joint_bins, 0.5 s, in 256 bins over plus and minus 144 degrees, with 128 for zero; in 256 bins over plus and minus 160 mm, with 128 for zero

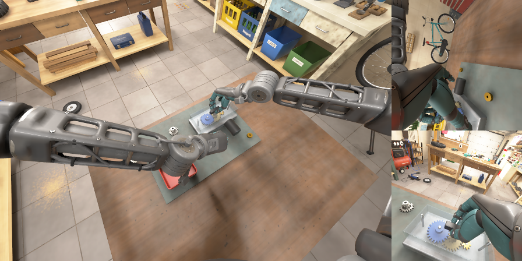R joints 108 54 -117 107 92 -35 35, 553 -141 109, -13 28 -95, 91 41 -1, 11, tips 15 35 124, 23 61 125, 6 60 125, -10 42 57. L joints 123 17 -121 127 41 -33 42, 402 -93 129, 56 -3 -83, 5 100 -1, 71, tips 15 12 123, 15 -106 124, 6 -43 75, -10 -40 66. Torso joints 374. Base. Head -8 64. Camera 222 -8 597, 44 -6 -90, -13 -99 0

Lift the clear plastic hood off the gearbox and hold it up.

130 129 131 128 131 124 127 0 129 129 128 128 127 128 128 128 128 128 129 128 128 128 128 128 128 128 128 109 128 110 130 128 144 129 128 128 128 128 128 128 128 128 128 128 128 128
